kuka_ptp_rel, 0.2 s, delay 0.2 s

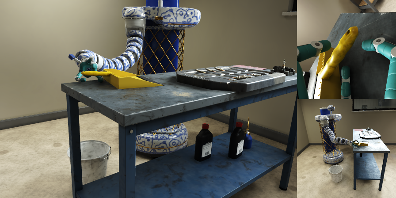R joints -6 22 15 11 72 -19 120, 1117 -197 837, 85 50 -19, -11 -18 -98, 61, tips 0 -39 141, 34 19 141, -34 18 140. Torso joints 246. Camera 2146 178 1031, -96 -12 -26, -13 99 3

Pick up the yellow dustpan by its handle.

PTP_REL {A1 1.05, A2 1.16, A3 -1.65, A4 -1.60, A5 -0.52, A6 0.68, A7 -3.57}
GRIP(62.0)
SET_middle({middle_x 0.5, middle_y 1.1, middle_z 0.9})
